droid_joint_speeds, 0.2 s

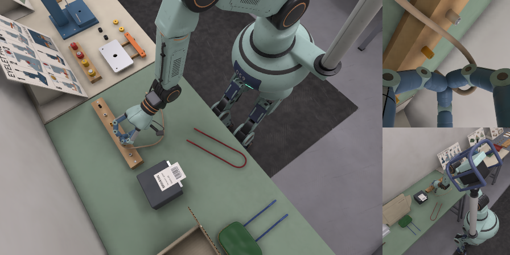R joints 9 43 116 -6 -48 -4, 615 -89 74, 87 -7 -49, 50 7 86, 1, tips 0 -7 129, 9 3 132, -8 3 132. Torso joints 276. Base. Camera 602 326 856, -24 -33 -91, -76 65 -4

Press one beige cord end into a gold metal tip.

[-0.03, 0.03, -0.02, 0.04, 0.01, 0.17, 0.97, 0.000, 0.000, 0.000, 0.000, 0.000, 0.000, 0.000, 0.000, 0.000, 0.000, 0.000, 0.000, 0.00]
